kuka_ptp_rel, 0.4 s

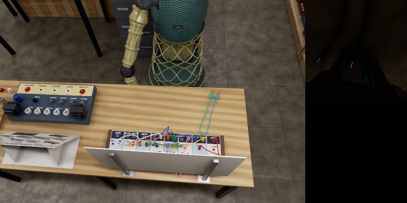R joints 35 20 82 47 57 38 -53, 566 -189 41, 1 -2 -100, 98 20 0, 28. Torso joints 529. Base. Camera 1381 20 2160, -46 -10 -88, -9 99 -7

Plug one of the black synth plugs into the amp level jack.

PTP_REL {A1 -0.53, A2 -1.37, A3 -0.04, A4 -2.68, A5 1.11, A6 -0.99, A7 -1.86}
